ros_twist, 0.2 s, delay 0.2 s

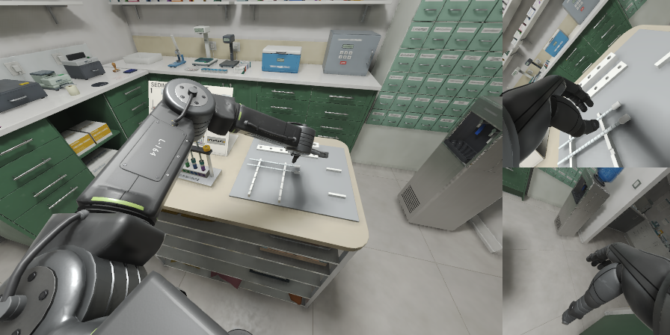R 416 -341 1111, 0 0 -100, 88 -48 0, 81, tips 13 -10 103, 18 89 104, 3 90 105, -11 90 102, -24 88 86. L 668 186 963, 15 11 -98, -93 -33 -18, 21, tips 12 -23 105, 20 -56 105, 5 -56 105, -8 -34 55, -18 -33 50. Base. Head 31 42. Camera 125 42 1395, 63 39 -67, 52 -85 0

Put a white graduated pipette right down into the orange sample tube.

right_twist: {linear: {x: 0.000, y: 0.000, z: 0.000}, angular: {x: 0.00, y: 0.00, z: 0.00}}
right_gripper: {position: 0.081}
right_thumb: {thumb_x: 0.000, thumb_y: 0.000, thumb_z: 0.000}
right_index: {index_x: 0.000, index_y: 0.000, index_z: 0.000}
right_middle: {middle_x: 0.000, middle_y: 0.000, middle_z: 0.000}
right_ring: {ring_x: 0.000, ring_y: 0.000, ring_z: 0.000}
right_little: {little_x: 0.000, little_y: 0.000, little_z: 0.000}
left_twist: {linear: {x: 0.004, y: -0.006, z: -0.055}, angular: {x: 0.00, y: 0.00, z: 0.00}}
left_gripper: {position: 0.021}
left_thumb: {thumb_x: 0.000, thumb_y: 0.000, thumb_z: 0.000}
left_index: {index_x: 0.000, index_y: 0.000, index_z: 0.000}
left_middle: {middle_x: 0.000, middle_y: 0.000, middle_z: 0.000}
left_ring: {ring_x: 0.000, ring_y: 0.000, ring_z: 0.000}
left_little: {little_x: 0.000, little_y: 0.000, little_z: 0.000}
cmd_vel: {linear: {x: 0.000, y: 0.000}, angular: {z: 0.00}}
head: {pan: 0.00, tilt: 0.00}
